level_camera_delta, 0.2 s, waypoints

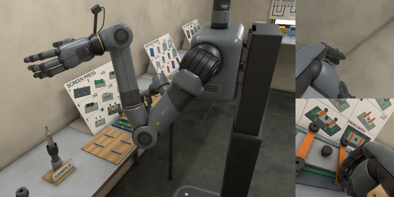R -33 681 1131, -1 100 0, -66 0 75, 15, tips 9 31 122, 25 63 124, 6 63 125, -13 42 57. L -302 199 644, -94 17 31, 28 -16 95, 96, tips 17 13 122, 29 -106 123, 6 -107 125, -18 -107 121. Base. Camera 1545, -1 48 88, 100 3 0

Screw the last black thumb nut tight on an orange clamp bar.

R500499500500501500485t514528489i499488496m500485493r500500500 L500500501500500500500
